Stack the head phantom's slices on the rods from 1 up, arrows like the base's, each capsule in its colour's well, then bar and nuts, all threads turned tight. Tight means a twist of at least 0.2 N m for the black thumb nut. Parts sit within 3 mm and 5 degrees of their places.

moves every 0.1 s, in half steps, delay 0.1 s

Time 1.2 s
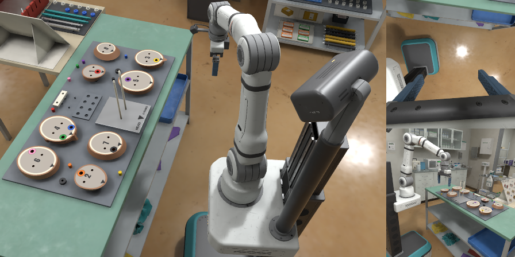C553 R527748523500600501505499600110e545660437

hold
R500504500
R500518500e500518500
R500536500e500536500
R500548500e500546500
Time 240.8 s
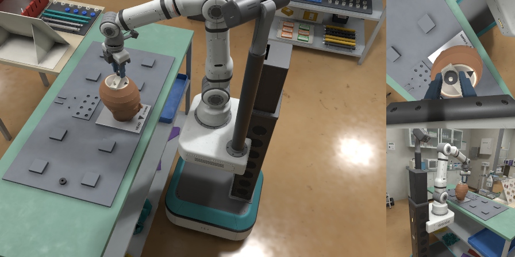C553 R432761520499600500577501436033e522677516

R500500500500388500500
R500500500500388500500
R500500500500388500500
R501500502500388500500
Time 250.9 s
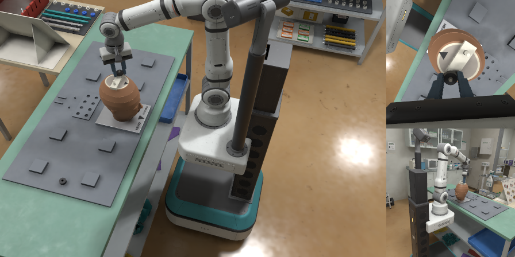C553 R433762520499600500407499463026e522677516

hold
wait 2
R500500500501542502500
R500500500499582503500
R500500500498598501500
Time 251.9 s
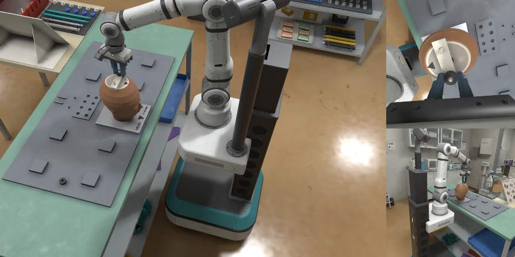C553 R433762520499600500415499553026e522677516

R498500501500598500500
R498500501498586501500
R498500501498574501500
R498500501500568500500
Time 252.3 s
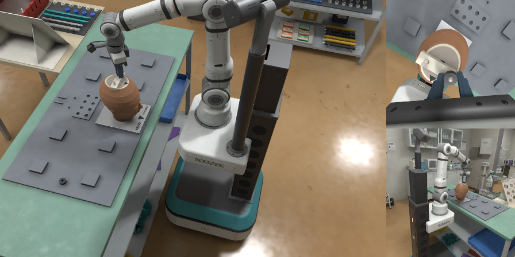C553 R433762520499600500466500594026e522677516

R498500501500566500500
R498500501498566501500
R498500501498568501500
R498498501500568500500
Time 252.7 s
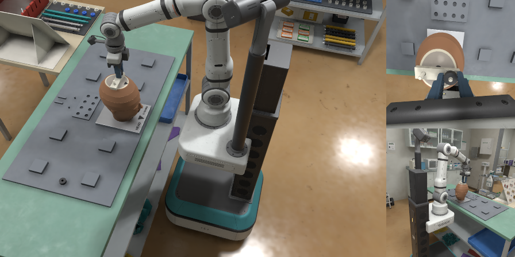C553 R433762520499600500514500599026e522677516

R498498501500564500500
R498498501500548500500
R498498501500532500500
R498498501500526500500
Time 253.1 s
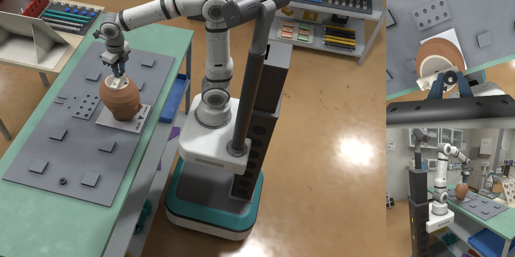C553 R433762520499600500552500586026e522677516

R498498501500524500500
R498498501500524500500
R500500500500496500500
hold
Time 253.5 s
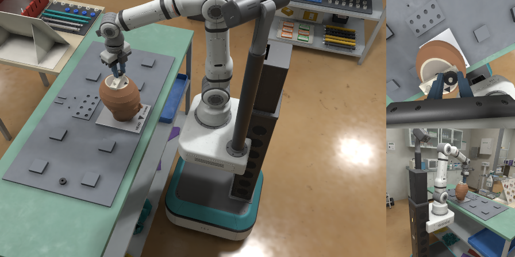C553 R433762520499600500564500577026e522677516

hold
hold
hold
R500500500500520500500
R500500500500540500500
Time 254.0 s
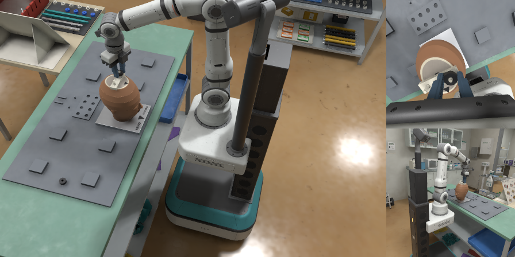C553 R433762520499600500561500579026e522677516

R500500500500550500500
R500500500500552500500
R500500500500552500500
R500500500500548500500
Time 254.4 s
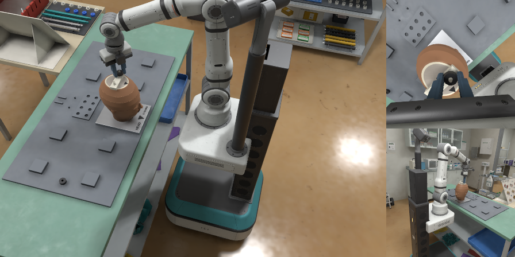C553 R433762520499600500585501553026e522677516

R500500500500530500500
hold
hold
R500500500500508500500
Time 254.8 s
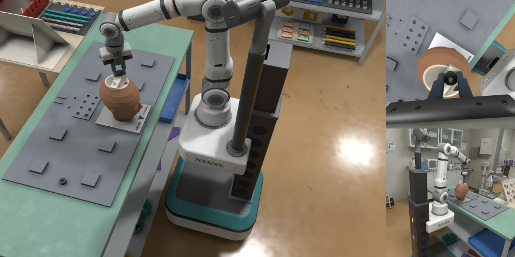C553 R433762520499600500593501537024e522677516

R500500500500516500500
R500500500500520500500
R500500500500520500500
R500500500500516500500
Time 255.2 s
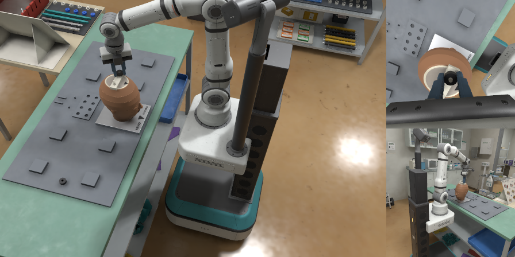C553 R433762520499600500596501528024e522677516

R500500500500512500500
R500500500500498500500
hold
hold
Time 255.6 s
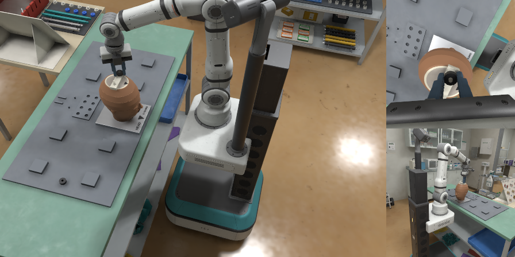C553 R433762520499600500597501524024e522677516

hold
hold
R500500500500500500514
hold
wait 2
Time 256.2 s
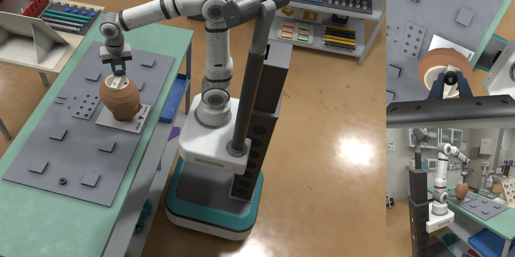C553 R433762520499600500597501524029e522677516

hold
hold
R500496500
R500486500
R500474500500498500500
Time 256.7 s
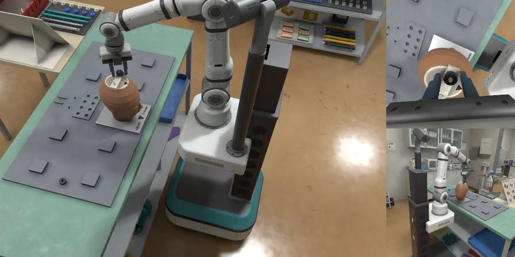C553 R433762520499600500597501524038e522677516

R500464496500494500500
R499460492500490500500
R499470485500482500500
R497480480500472500500
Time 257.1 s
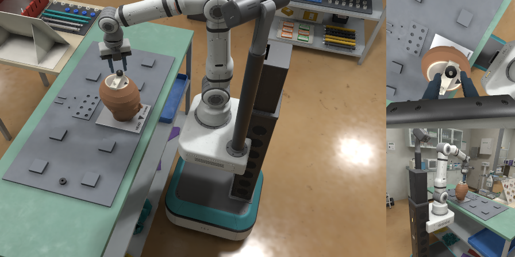C553 R433755519499600500596501528038e523677515

R497488474500466500500
R495490470500462500500
R495490470499462498500
R495492470499462498500
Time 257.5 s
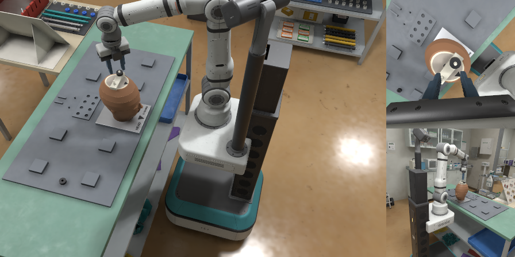C553 R432751514499600500586501550038e523677515

R493496470500462500500
R491496471498462501500
R491498471498462501500
R491500471500462500500
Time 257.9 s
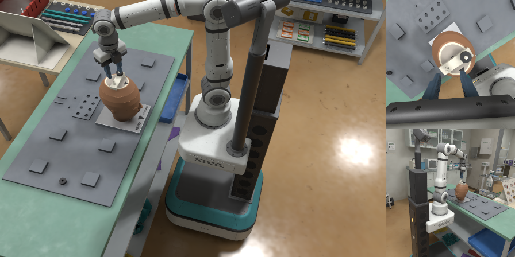C553 R430750507500600500569500573038e522677515

R490502472500462500500
R490504472500462500500
R490504472500462500500
R490506472500462500500
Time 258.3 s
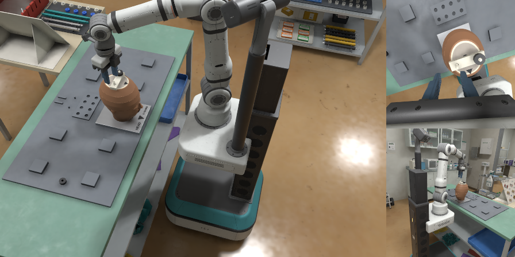C553 R428751501500600500545500589038e519677514

R488508473499462498500
R485508471499462498500
R485508471498462501500
R488512473498462501500
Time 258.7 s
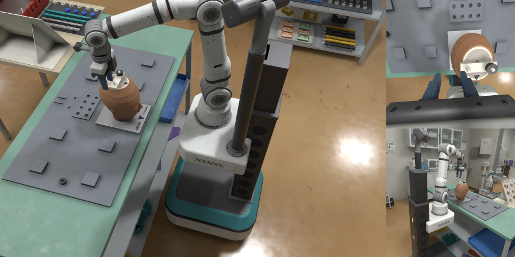C553 R425752495501600500518500598038e515678512

R488512473500462500500
R485512471500462500500
R485514471500462500500
R486514473500462500500
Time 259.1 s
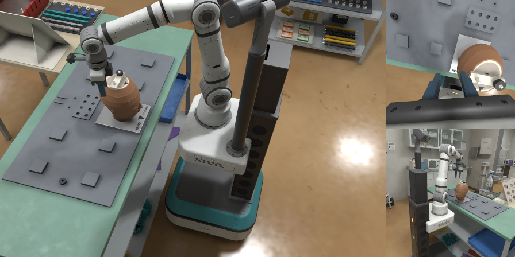C553 R422755489500600500490500599038e511678511

R484516474500462500500
R483518472500462500500
R483516472500462500500
R486516473498464501500
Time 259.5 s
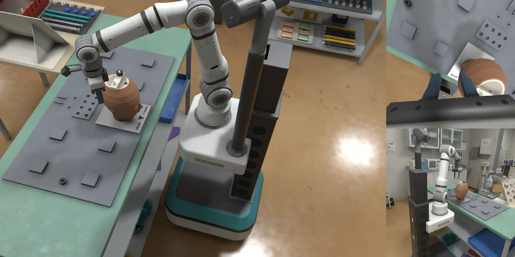C553 R419758483500600500462500592038e506680508

R487516477498468501500
R489514481500472500500
R490510485500478500500
R491508488500484500500
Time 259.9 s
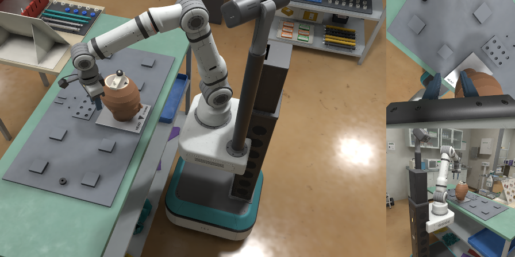C553 R416761478500600500441500580038e501681506

hold
hold
hold
hold
hold
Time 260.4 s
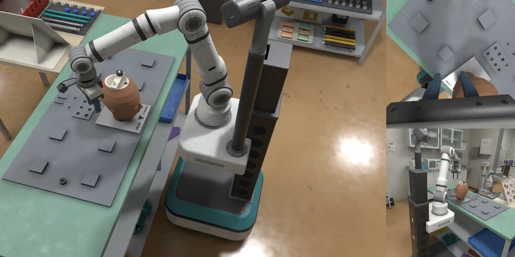C553 R415762477500600500435500576038e500682505

R499502496500494500500
R495506491500488500500
R490512485500480500500
R489516481500474500500
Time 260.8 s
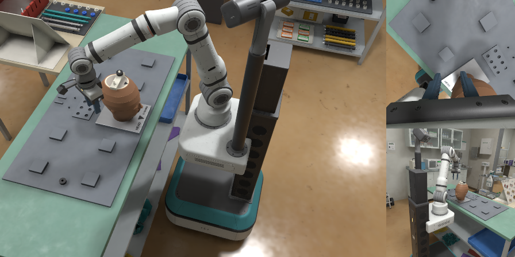C553 R414763475500600500430500572038e499682505

R485518478500468500500
R482518475500466500500
R481520473500464500500
R483524472500462500500
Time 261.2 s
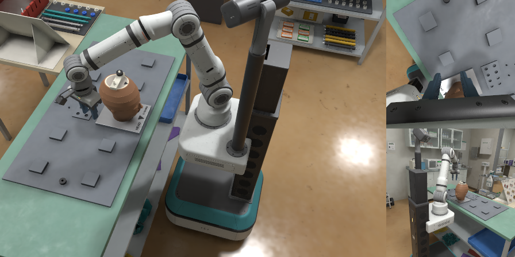C553 R411767470500600501415500553038e495684502

R481524473498462501500
R481524473498462501500
R481524473500462500500
R481524471500462500500
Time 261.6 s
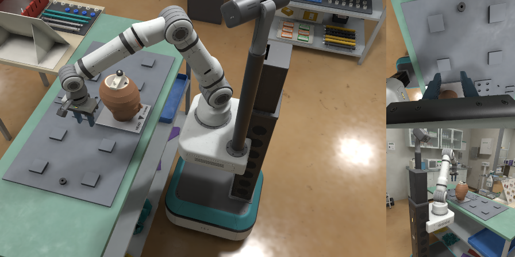C553 R407773464500600500404500527038e489686499

R481526471500462500500
R481526471500462500500
R481526471500462500500
R481526471498462501500
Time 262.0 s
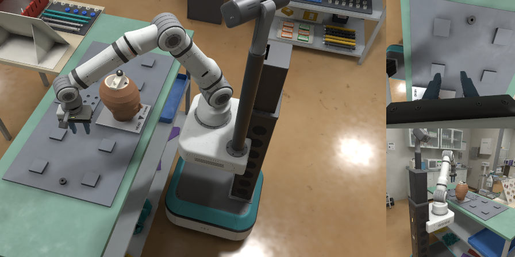C553 R402778458500600501400500499038e483690494

R479526472498462501500
R479526472500462500500
R479528472500462500500
R481528471500462500500
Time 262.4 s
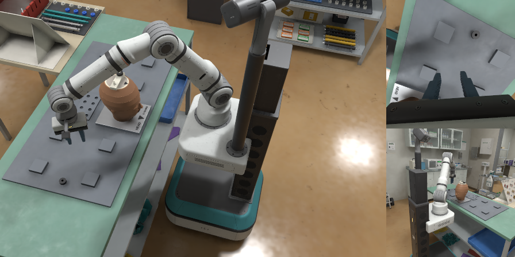C553 R398784452500600501404500470038e477695490

R481528471498462501500
R481528471498462501500
R481528471500462500500
R481528471500462500500
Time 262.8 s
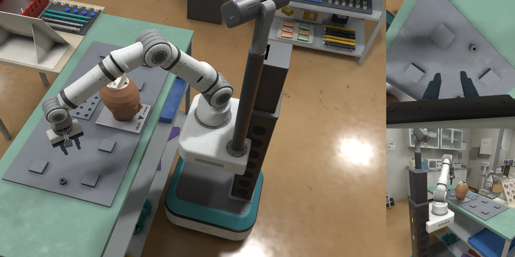C553 R393790446500600500417500445038e472700486

R480530469500462500500
R479530472498462501500
R481530471498462501500
R481528471499462503500
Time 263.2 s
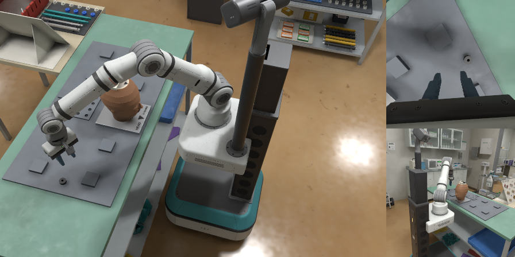C553 R389796439500600500436500423038e467706481

R480528469501462502500
R480530469500462500500
R481530471500464500500
R482526475500468500500
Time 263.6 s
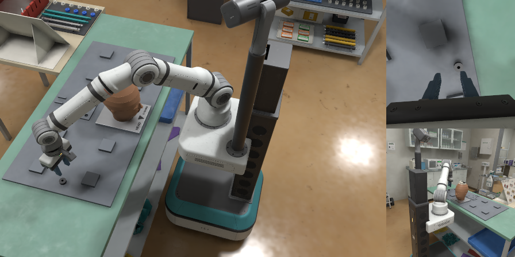C553 R384803433500600500460500408038e462713476

R489518481498476501500
R491512488498486501500
R496502495500494500500
R499500498500498500500
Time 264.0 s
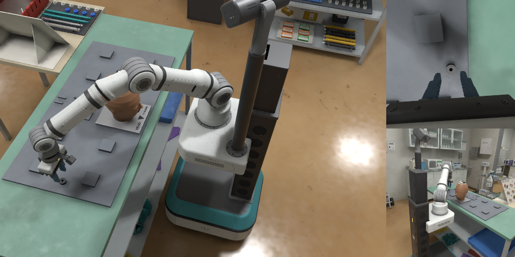C553 R382806429499600500475500403038e459719474

hold
hold
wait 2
R501508502
R501518502
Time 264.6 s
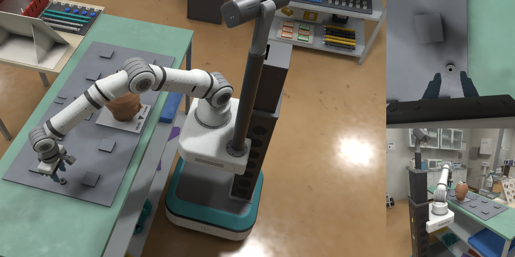C553 R382806429499600500475500403038e459719473

R498532501
R498538501
R498536501
R498528501
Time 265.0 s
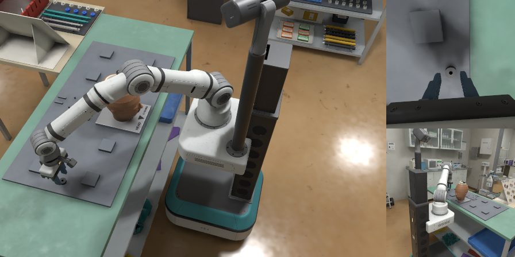C553 R382813429500600500475500403038e457721473

R500522500
R500518500
hold
hold
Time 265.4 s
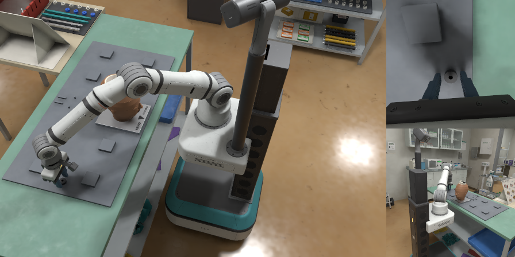C553 R381818429499600500475500403038e456723472

R500500500500500500479
hold
hold
hold
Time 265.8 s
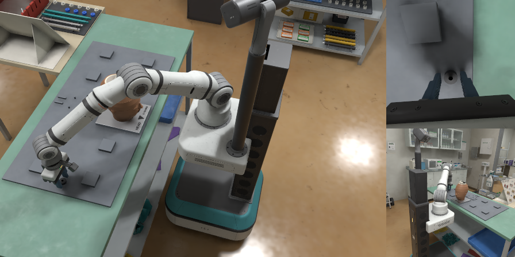C553 R381818429500600500475500403033e456724472

hold
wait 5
R503498501
hold
hold
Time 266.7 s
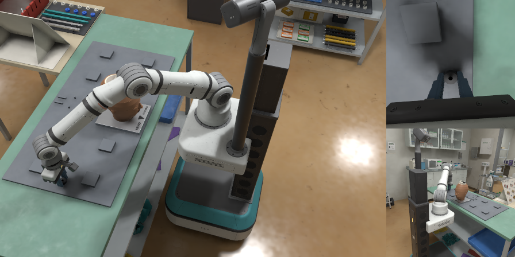C553 R382818429500600500475500403025e456723472

hold
R500486500
R503470501
R506448511
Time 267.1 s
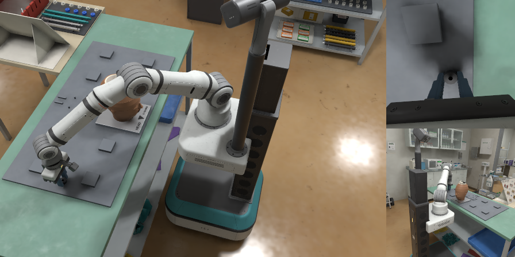C553 R382817429500600500475500403025e456723472

R513436525
R527432550
R540434568
R546434577
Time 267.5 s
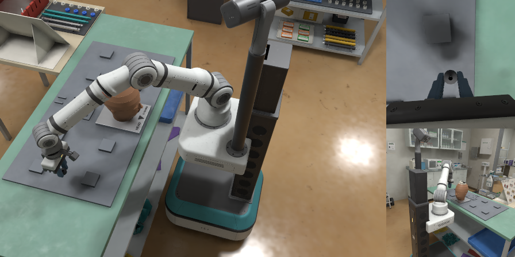C553 R385805435499600500475499403025e461713477

R546434579
R546434577
R546432577
R547432576
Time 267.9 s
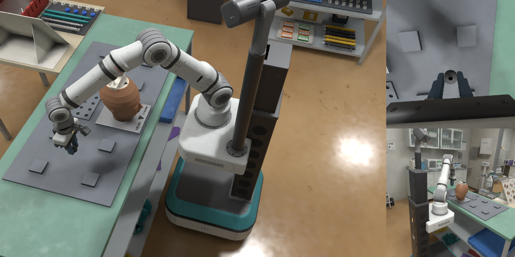C553 R395791452499600499475499403025e473698488

R547432576
R549432574
R549432574
R549432576
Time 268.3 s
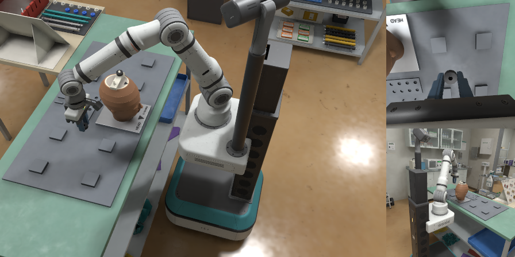C553 R405776468499600499475499403025e487687499

R549434576
R549436576
R550438577
R553442580
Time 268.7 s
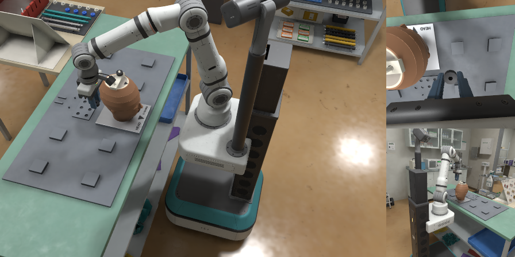C553 R416762484499600499475499403025e503680508

R555450580
R551466573
R544482561
R527502539
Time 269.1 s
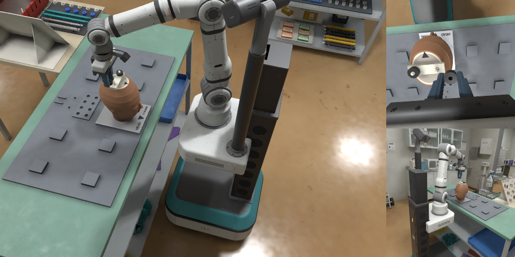C553 R428752500499600499475499403025e518677514

R514514520
R505514507
hold
hold
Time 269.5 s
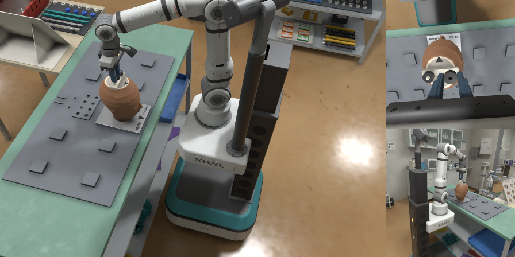C553 R432754506500600500475500403025e523677515

hold
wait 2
R492500501
R485504501499498498500
R483508500
